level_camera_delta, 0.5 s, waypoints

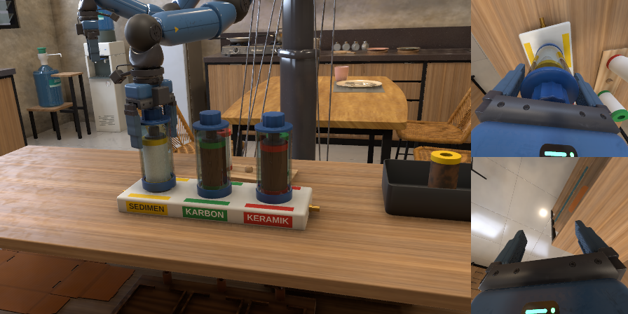R -502 115 1490, 0 100 0, 39 0 -92, 94. L -190 247 887, 0 100 0, 63 0 78, 90. Base. Camera 409, -1 32 95, 100 4 0

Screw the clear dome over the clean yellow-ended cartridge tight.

R500500500 L500500500500500500452 B500500500
